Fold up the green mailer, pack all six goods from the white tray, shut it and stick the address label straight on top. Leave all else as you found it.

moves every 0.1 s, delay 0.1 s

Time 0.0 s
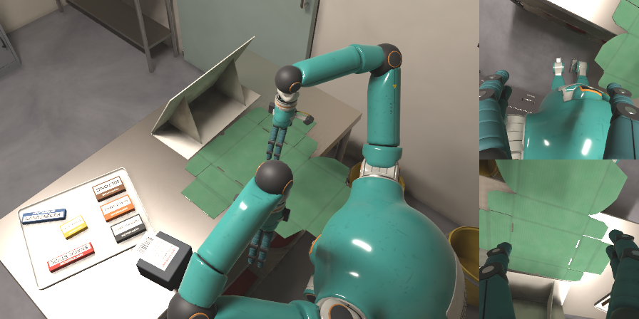C552 R531738448500600500461500408126t500425646i512574647m488574647e600687477 L517724362500600500539500592126t500575645i512426647m488426647e477701308

hold
B499498498
B495494492
B490488485
B486481478
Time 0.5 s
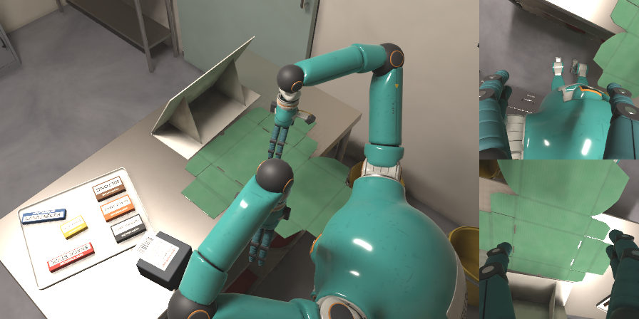C552 R536738450500600500459500409126t500425646i512574647m488574647e605687478 L519725365501600500541499591126t500575645i512426647m488426647e479701313

B482476471
B478472465
B475469462
B474467460
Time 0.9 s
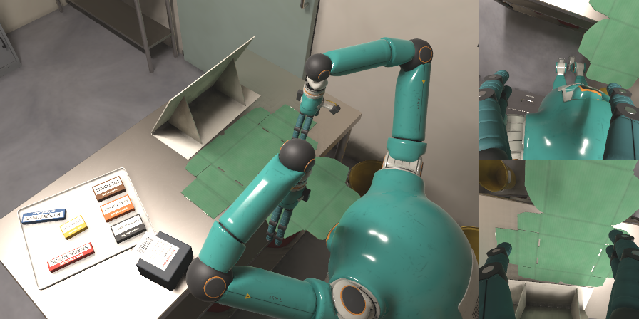C552 R559738463500600500450500413126t500425646i512574647m488574647e630687483 L534725379501600500550499586126t500575645i512426647m488426647e488701331

B474466459
B474467459
B475469461
B477471464
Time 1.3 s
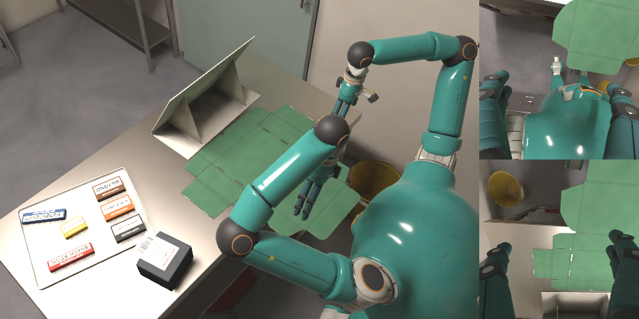C552 R589738475500600500440500420126t500425646i512574647m488574647e662687486 L554724395500600500561500580126t500575645i512426647m488426647e502701353

B480475468
B484479474
B488484481
B493491489
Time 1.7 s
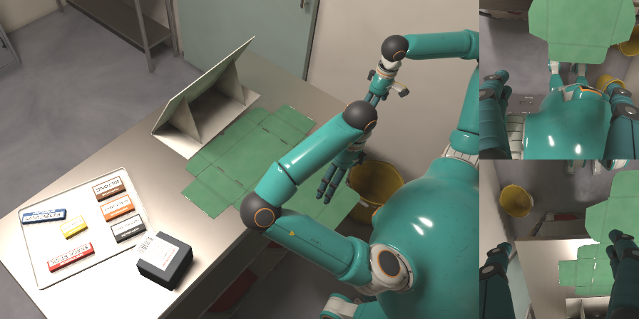C552 R609738480500600500434500425126t500425646i512574647m488574647e683687486 L568724403500600500567500574126t500575645i512426647m488426647e513701366

B497497495
hold
hold
hold
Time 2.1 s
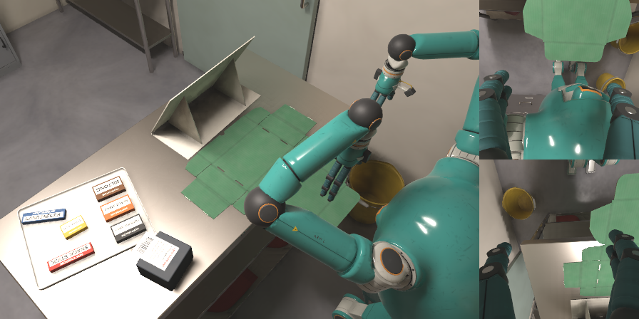C552 R610738480500600500433500426126t500425646i512574647m488574647e685687485 L568725404501600500567500574126t500575645i512426647m488426647e514701367

hold
hold
hold
hold
L500500500500500499500
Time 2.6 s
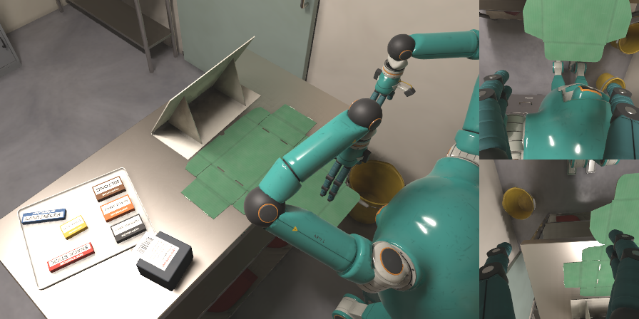C552 R611738481500600500433500426126t500425646i512574647m488574647e685687485 L569724404501600500568500574126t500575645i512426647m488426647e514701367

L501501500499501498500
L503502499498501496500
L504502499497501493500
L504502499496502490500
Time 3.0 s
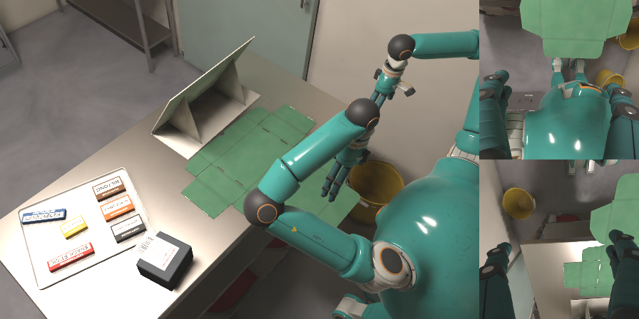C552 R611738481500600500433500426126t500425646i512574647m488574647e685687485 L570725404507600498568497573126t500575645i512426647m488426647e513703367

L505503498495502487500
L507502498495502485500e493513496
L508501498494503483500e493513495
L508499499494503481500
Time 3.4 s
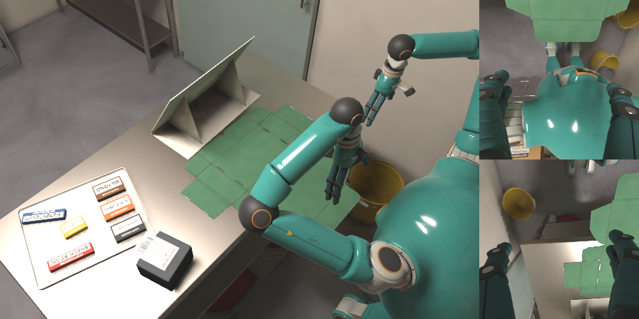C552 R611738481500600500433500426126t500425646i512574647m488574647e685687485 L573726402528595489569488571126t500575645i512426647m488426647e510708366

L508497500494502478500
L508494500494501475500
L506491501494500473500e491523491
L504487503495499471500e491524488
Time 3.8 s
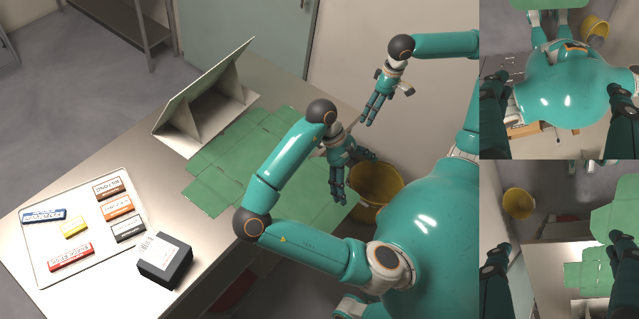C552 R611738481500600500433500426126t500425646i512574647m488574647e685687485 L577723402559578480563470572126t500575645i512426647m488426647e506718363

L500483507495498468500e491528489
L495480510496496467500e492529488
L489477513496494466500e493530486
L482476516496492464500e494531484
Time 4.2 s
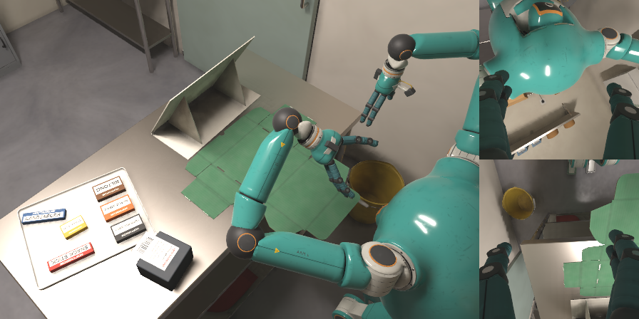C552 R611738481500600500433500426126t500425646i512574647m488574647e685687485 L576713407590540481539449577126t500575645i512426647m488426647e502730358

L472475520497489463500e495532480
L462477523497485463500e497532480
L451479526497482462500e498531477
L440485528496480463500e500529475
